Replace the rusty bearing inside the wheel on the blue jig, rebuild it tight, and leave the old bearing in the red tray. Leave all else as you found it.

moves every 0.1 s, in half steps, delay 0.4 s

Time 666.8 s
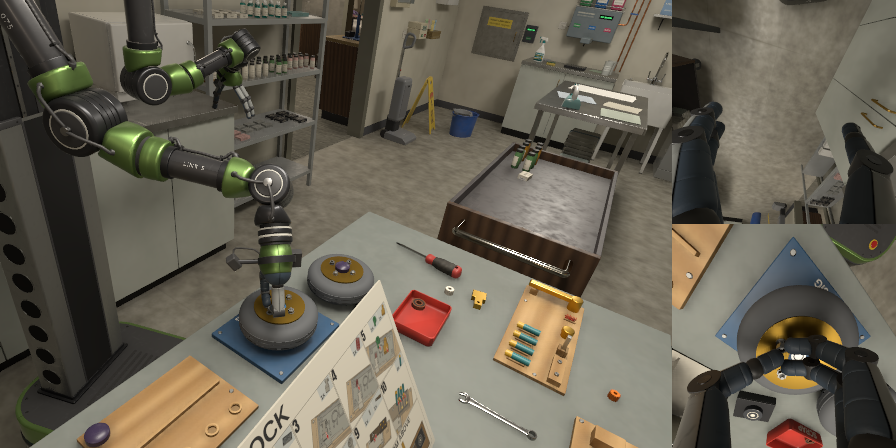C530 R488640408501600502483499599000t500491629i512509631m488503628e401567437 L424612626507599512408501540126t500575645i512426647m488426647e382577549

R487502494506646494500
R487502496508644494500
R487502496508644494500
R486502498509646497500
R487504500511646499500
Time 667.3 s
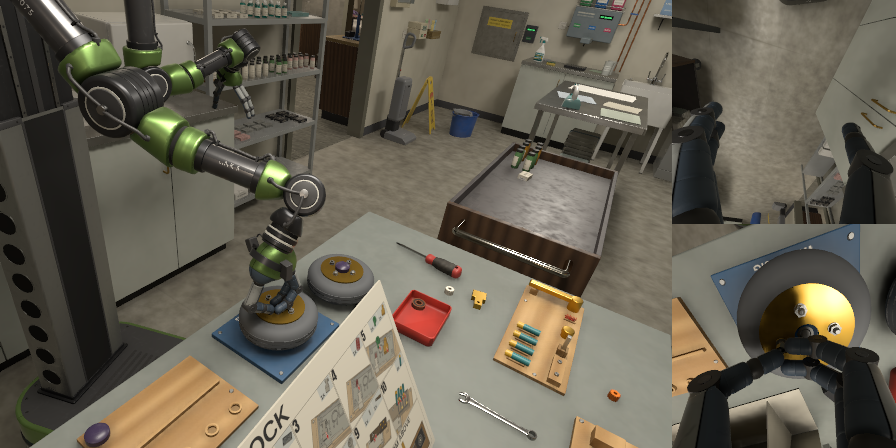C530 R488640406506600499578496562000t500491629i512509630m488503628e419555432 L424612626507599512408501540126t500575645i512426647m488426647e382577548

R487504502513646500500
R489504503514646502500
R490502505511646504500
R492502506511646506500
R493502508509646505500
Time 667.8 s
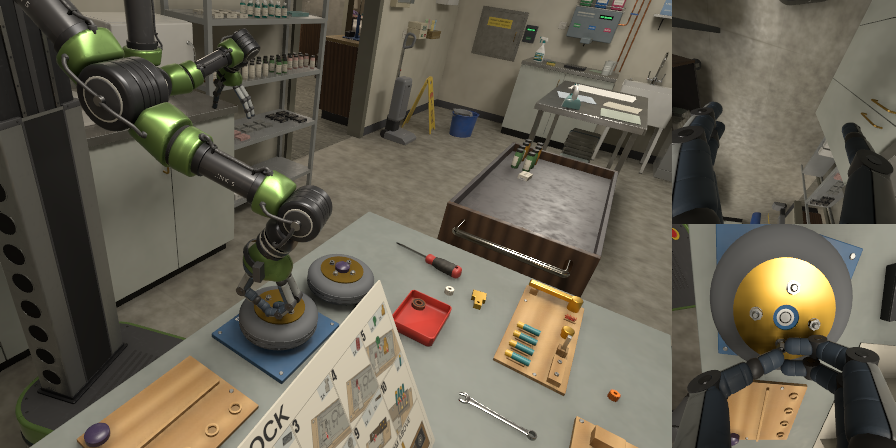C530 R487640405508600496592491462000t500491629i512509630m488503628e422550424 L424612626507599512408501540126t500575645i512426647m488426647e382577548

R496502507507646504500
R498502508506646502500
R499502508504646501500
R499502508503646499500
R502502507501646498500
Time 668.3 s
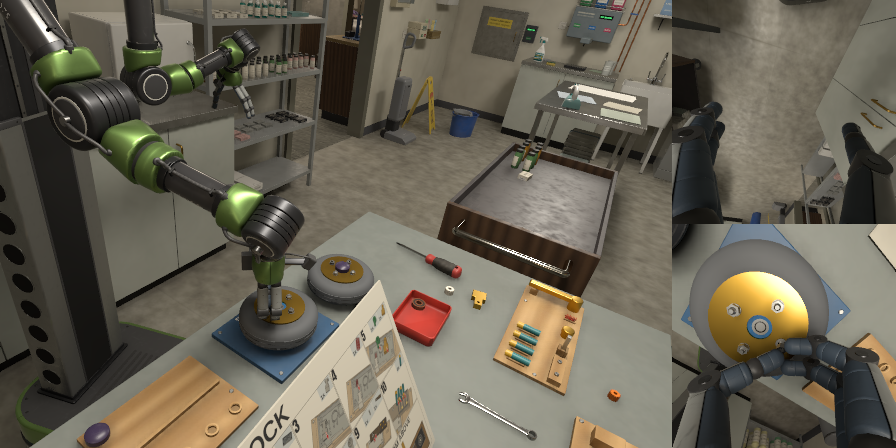C530 R485640406502600497511497401000t500491629i512509630m488503628e409559422 L424612626507599512408501540126t500575645i512426647m488426647e382577549

R503502505501640496500
R505504504501632496500
R506502502499614496500
R504502501499576496500
hold
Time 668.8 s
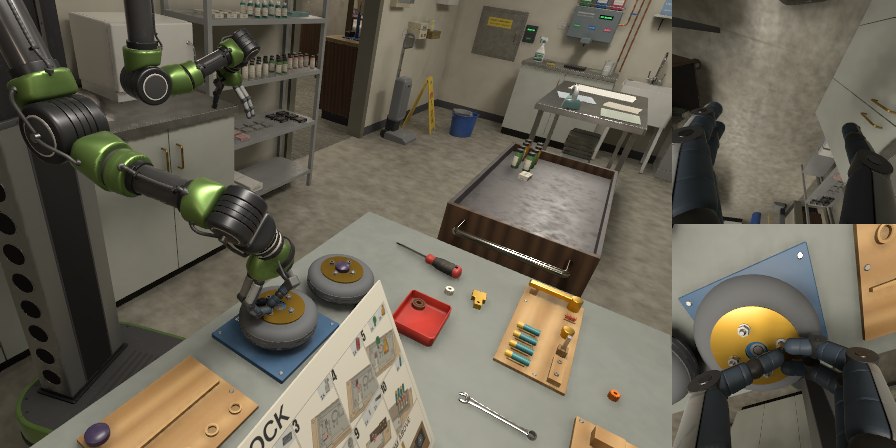C530 R485640408498600499418498442000t500491629i512509630m488503628e393570430 L424612626507599512408501540126t500575645i512426647m488426647e382577549

hold
hold
hold
R496502499500496500500t500503498i500496498
R496502499500486500500t500501500i500499500
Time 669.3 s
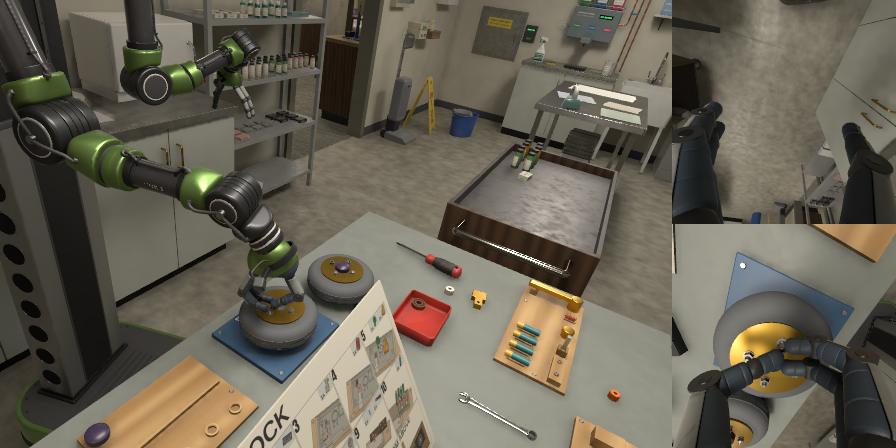C530 R486640409500600500401500511000t500491629i512509630m488503628e387573435 L424612626507599512408501540126t500575645i512426647m488426647e382577549

R494500498499454502500t500499500i500501500m500501500
R493498496499420502500t500497500i500503500m500503500
R491496495500390500500t500496500i500504500m500504500
R494494494503372499500t500494500i500506500m500508501
R496494494501360498500t500492500i500505500m500510501
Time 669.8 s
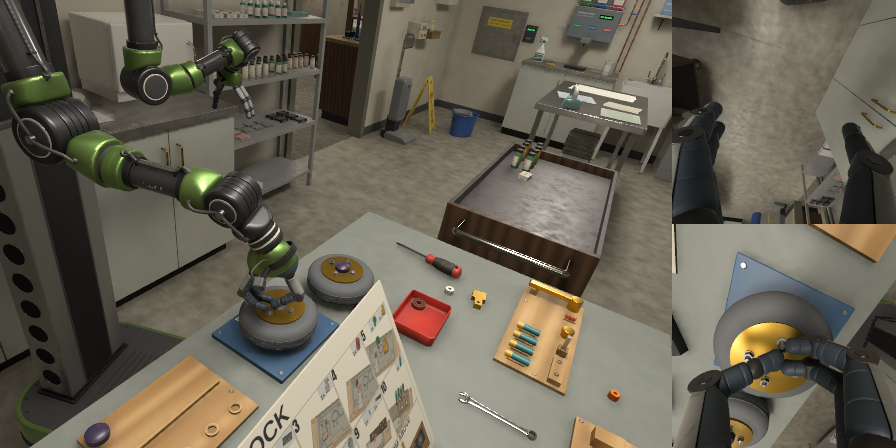C530 R486640409500600500400500507000t500491629i512510631m488503628e387573435 L424612626507599512408501540126t500575645i512426647m488426647e382577549

R498494493501354498500t500494501i500504500m500509502
R498496493501352498500
R498496493501352498500t500499500m500503501
R498498493499352497500
R500498494497352497500m500501500
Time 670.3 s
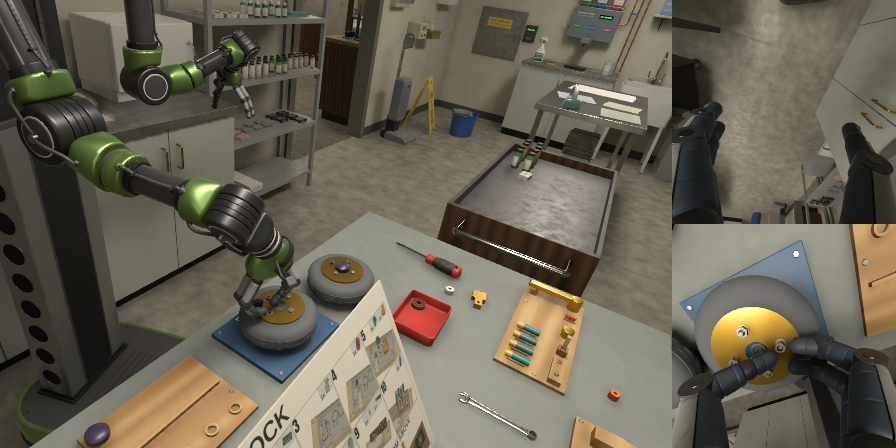C530 R485640408499600499429499430013t500484629i512515631m488512629e393570429 L424612626507599512408501540126t500575645i512426647m488426647e382577549

R502496494495352496500
R503496497495352496500
R503496497492352498500
R504496499492352499500
R504496501491352503500
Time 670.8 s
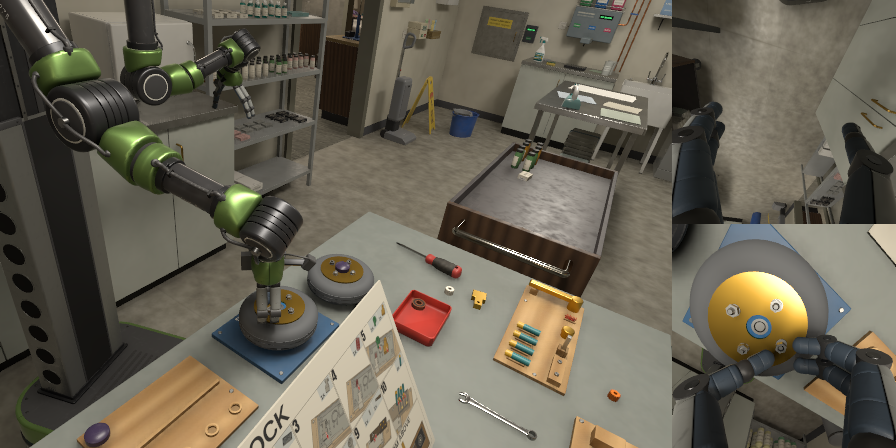C530 R485640406503600498530497405017t500482629i512517631m488516630e410559422 L424612626507599512408501540126t500575645i512426647m488426647e382577548

R503496503492354506500
R503496503492354506500
R503498503494352506500
R503498505496352507500
R500498506496352507500
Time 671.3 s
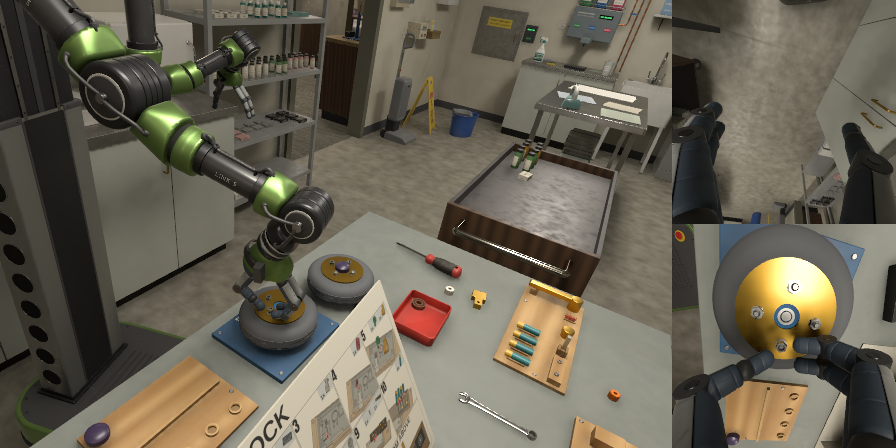C530 R487640405506600498598493483018t500482629i512517631m488517630e423548424 L424612626507599512408501540126t500575645i512426647m488426647e382577548

R500500506496352507500
R498500508496352505500
R496502505497354503500
R494504506499354502500
R494504504498380499500
